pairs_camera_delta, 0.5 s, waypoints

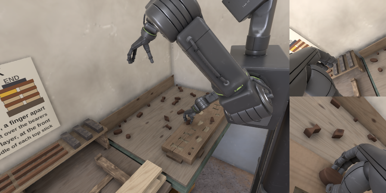R 306 173 1213, 12 88 47, -63 -30 72, 22, tips 12 21 104, 20 56 105, 5 56 105, -9 36 47, -18 35 43. L -13 -161 784, 12 87 47, 90 11 -42, 81, tips 13 10 103, 18 -89 104, 3 -90 105, -11 -90 102, -24 -88 86. Base. Camera 837, -11 -87 -47

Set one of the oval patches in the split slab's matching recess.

R: position x=-3 y=-16 z=-6 rotation rx=+0.2 ry=+0.0 rz=+0.1 grip=+19 thumb thumb_x=+0 thumb_y=-11 thumb_z=+0 index index_x=+0 index_y=+12 index_z=+0 middle middle_x=+0 middle_y=+12 middle_z=+0 ring ring_x=+0 ring_y=-1 ring_z=+3 little little_x=+0 little_y=-1 little_z=+3 | L: position x=+0 y=+0 z=+0 | base forward=+0 left=+0 turn_left=+0.0
